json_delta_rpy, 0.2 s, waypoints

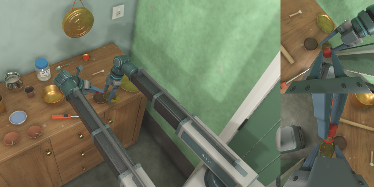R 753 -162 902, 7 29 -96, 96 -28 -1, 50. L 766 -111 960, -19 -68 -71, -71 -40 58, 27. Camera 100 436 2039, 37 -51 -78, -70 -71 13

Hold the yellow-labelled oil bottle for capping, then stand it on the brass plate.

{"right": {"position": {"x": -0.1, "y": 0.1, "z": -0.1}, "grip": 0.56}, "left": {"position": {"x": -0.6, "y": -2.1, "z": -3.0}, "rotation": {"roll": 1.0, "pitch": -0.2, "yaw": 0.0}, "grip": 0.00}}
